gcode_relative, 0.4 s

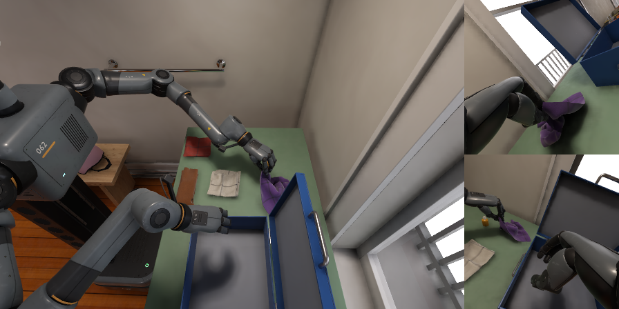R 579 -160 194, 0 30 -95, 100 -2 -1, 36, tips 17 21 123, 26 73 125, 6 73 124, -15 73 121. L 759 81 110, 37 -25 -89, -73 52 -45, 0, tips 15 -39 124, 24 -51 125, 6 -46 124, -13 -48 121. Base. Camera 666 -450 825, -5 65 -76, 100 5 -2

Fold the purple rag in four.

T1 G91 G1 X-6.2 Y19.3 Z0.2 A4.0 B-0.3 C-3.0 S36.2
T2 G91 G1 X-1.6 Y-1.9 Z35.6 A1.8 B2.4 C3.6 S0.0
